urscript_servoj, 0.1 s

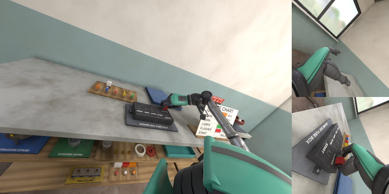R joints 132 137 -85 101 121 -74 -90, 319 -629 831, 45 -29 -85, 71 69 14, 21, tips 9 32 122, 24 67 125, 6 68 126, -10 43 56, -22 42 51. L joints 51 19 -28 145 -17 -75 112, 566 81 1001, 77 -64 -2, -63 -75 -20, 96, tips 15 12 123, 24 -105 124, 6 -106 125, -10 -40 66, -21 -39 60. Torso joints 57. Base. Head -59 14. Camera 235 -78 1094, 35 -84 -42, -79 -51 35
servoj([2.2996, 2.3912, -1.4786, 1.7649, 2.1177, -1.2904, -1.5658]) # right
rq_move(200) # right
set_thumb([0.009, 0.032, 0.122]) # right
set_index([0.024, 0.067, 0.125]) # right
set_middle([0.006, 0.068, 0.126]) # right
set_ring([-0.010, 0.043, 0.056]) # right
set_little([-0.022, 0.042, 0.051]) # right
servoj([0.8923, 0.3314, -0.4841, 2.5224, -0.2964, -1.3006, 1.9580]) # left
rq_move(0) # left
set_thumb([0.015, 0.012, 0.123]) # left
set_index([0.024, -0.105, 0.124]) # left
set_middle([0.006, -0.106, 0.125]) # left
set_ring([-0.010, -0.040, 0.066]) # left
set_little([-0.021, -0.039, 0.060]) # left
set_torso([0.057])
set_base([0.000, 0.000, 0.0000])
set_head([-1.0368, 0.2409])

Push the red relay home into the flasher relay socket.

servoj([2.2762, 2.3895, -1.4900, 1.7845, 2.0794, -1.2675, -1.5442]) # right
rq_move(240) # right
set_thumb([0.020, 0.069, 0.104]) # right
set_index([0.021, 0.046, 0.118]) # right
set_middle([0.005, 0.046, 0.116]) # right
servoj([0.8999, 0.3265, -0.4903, 2.5176, -0.3000, -1.3046, 1.9560]) # left
set_index([0.023, -0.106, 0.124]) # left
set_ring([-0.010, -0.041, 0.066]) # left
